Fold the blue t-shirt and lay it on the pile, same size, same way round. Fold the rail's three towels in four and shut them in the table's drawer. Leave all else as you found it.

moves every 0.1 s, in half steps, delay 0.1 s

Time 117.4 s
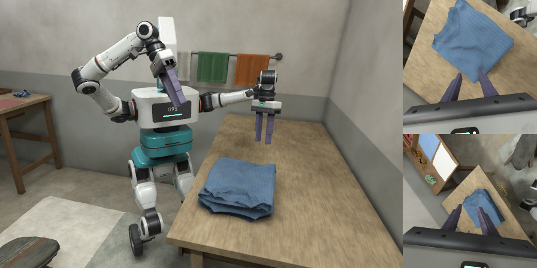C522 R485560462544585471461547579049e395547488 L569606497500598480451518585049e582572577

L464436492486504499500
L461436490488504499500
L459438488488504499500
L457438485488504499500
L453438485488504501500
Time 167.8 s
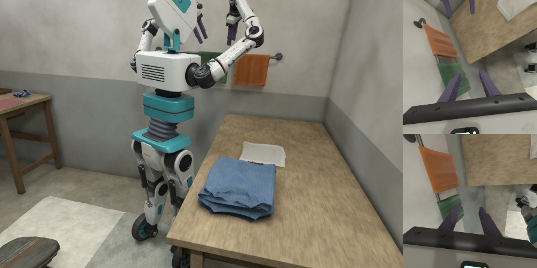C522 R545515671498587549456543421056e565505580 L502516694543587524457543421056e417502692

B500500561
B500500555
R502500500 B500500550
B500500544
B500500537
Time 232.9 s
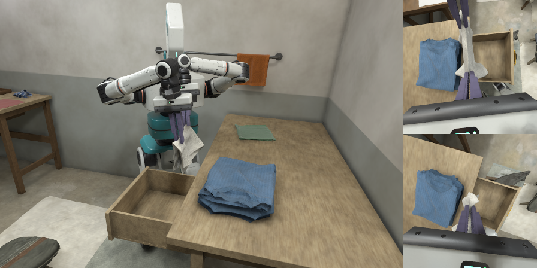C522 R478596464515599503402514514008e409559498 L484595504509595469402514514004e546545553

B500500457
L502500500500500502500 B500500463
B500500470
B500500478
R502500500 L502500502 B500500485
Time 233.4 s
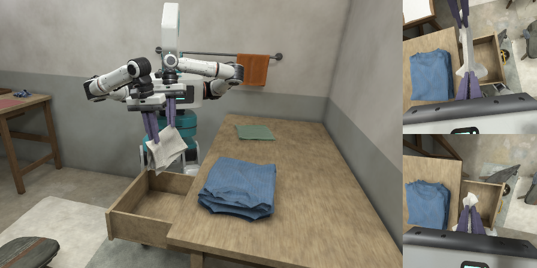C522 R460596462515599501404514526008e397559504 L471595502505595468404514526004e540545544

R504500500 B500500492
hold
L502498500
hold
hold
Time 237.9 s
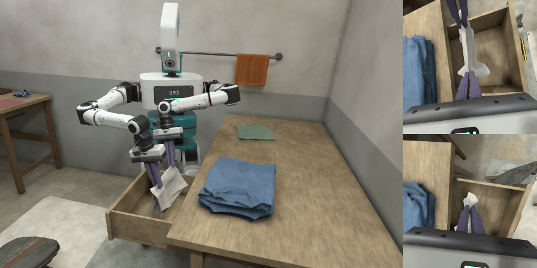C522 R464647463525597499406525523008e385585505 L473646503516593466406525523004e536566534

R533544492495500480500 L533544492495500482500
R535538492495500480500 L537540492495500482500
R537534490495500480500 L539536492495500482500
R539532490495500482500 L539532492495500482500
R541528490495500482500 L541528490495500482500
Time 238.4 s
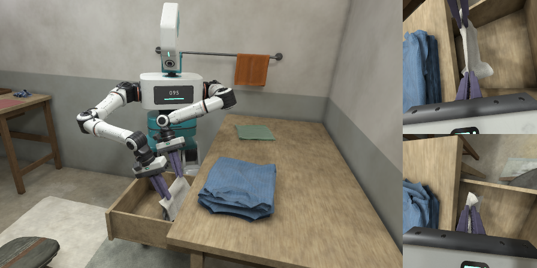C522 R474659461544590495412544521008e384596508 L484658500534586461413544521004e530572532

R543524489495502482500 L543524491497500482500
R539522490495502480500 L539522492497500482500
R531518492495500482500 L530518494495500482500
R516508495497500490500 L516510497
R506500498498500496500 L504502498
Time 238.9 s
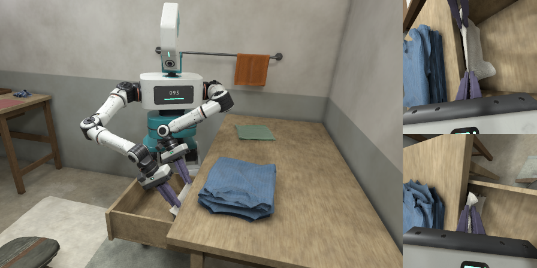C522 R483664459556582492420556520008e385603509 L492664498546579459420557519004e527574532

hold
hold
hold
L500500500500500498500
hold
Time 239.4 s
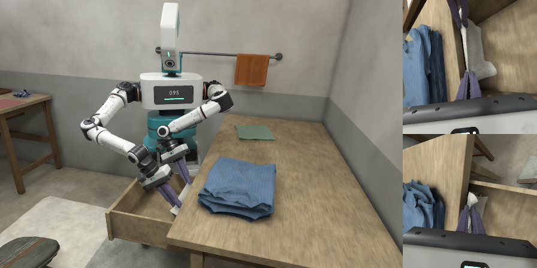C522 R483664458557582492420557519008e385603509 L492664498546579459420557519004e527574532

hold
R500500500
hold
hold
hold
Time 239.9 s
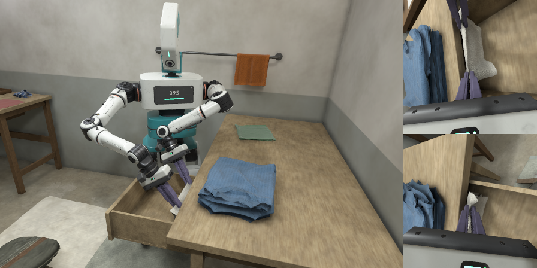C522 R483664458557582492420557519008e385603509 L492664498546578459420557519004e527574532

hold
hold
hold
hold
hold
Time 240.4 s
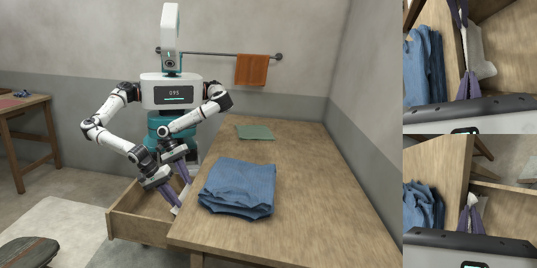C522 R483664459557582492420557519008e385603509 L492664498546578459420557519004e527574532

hold
hold
hold
hold
hold
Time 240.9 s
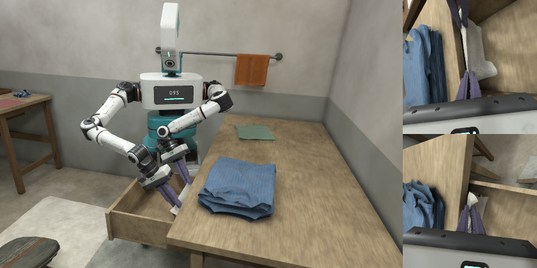C522 R483664459557582492420557519008e385603509 L492664498546578459420557519004e527574532

hold
hold
R494504502 L496504502
R490510503 L490508503
R486514503 L486512505
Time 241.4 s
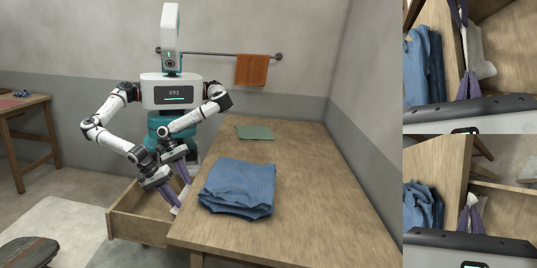C522 R482665459557582492420557519008e385603509 L492664498546578459420557519004e526575532

R482514503 L482516505
R480516505 L480518505
R478518505 L478518505
R474518506500500502500 L474518506502500504500
R468520506502500506500 L469520508502500508500
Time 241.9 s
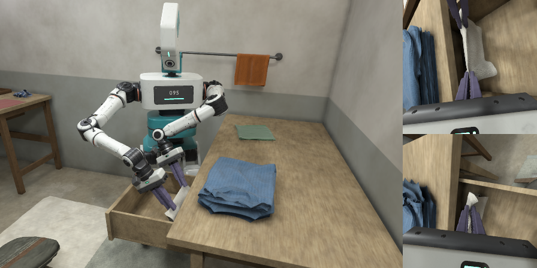C522 R477670460556582492420557519008e381605511 L486669499546578459420557519004e521579531

R463522510503500510500 L463520510501500510500
R459522510503500510500 L459522512503500510500
R457522509501500510500 L457524511503500510500
R459526510501500512500 L457524509503500512500
R461526510503500514500 L461524510503500516500
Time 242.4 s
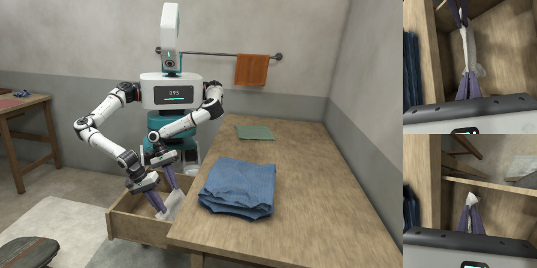C522 R465676463548588493415548520008e375605513 L474676502538584461415548520004e516585532

R463526510505500518500 L463524510503500518500
R463526508505500520500 L465526508505500518500
R466524506505500520500 L465526508505500520500e510510501
R470524506505500520500 L469526508505500520500
R472524506505500520500 L472524506505500520500
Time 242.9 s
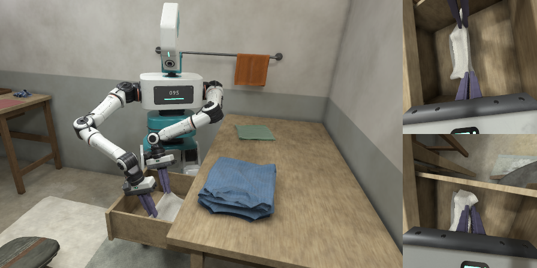C522 R456683465534594497408533522008e376604513 L466682505524590464408533522004e517588532

R474524506505500518500 L476524507505500518500
R478524507503500514500 L478522507503500514500
R480522505503500514500 L480520505503500514500
R480520505503500516500 L482520505503500514500
R484518503503500516500 L484518505503500514500
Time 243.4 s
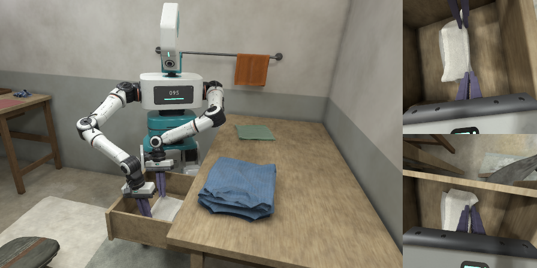C522 R450689467519598501404518523008e380604511 L459688506510594468404518522004e520592533

R488516503503500514500 L486514503503500512500
L492508502502500508500
hold
R498500500
hold
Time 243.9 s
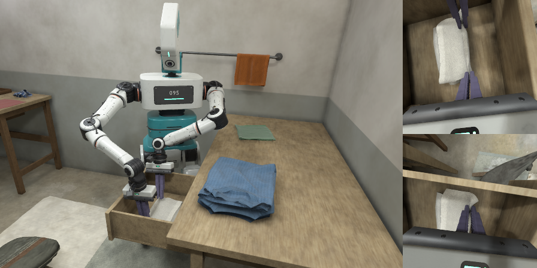C522 R448692467512599503403511523008e383604510 L457691507503595469403511523004e523595533

hold
R492498502502500504500 L492498502502500504500
R484496503502500506500 L484498503502500506500
R480496505502500506500 L480498505502500506500
R476496507502500508500 L478496507502500506500
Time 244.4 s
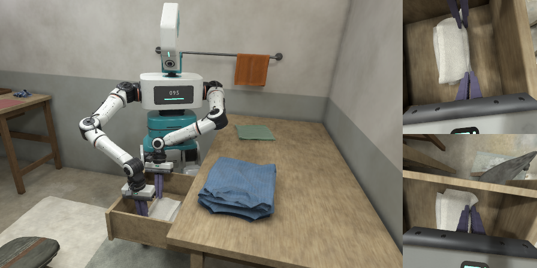C522 R445691467509600503403508523008e383604510 L455691507501595469403508523004e523595533

R478496505502500508500 L478494507502500508500
R482498503502500506500 L482496505502502506500
R488498503 L490498503502502504500
hold
R500500500 L500500500
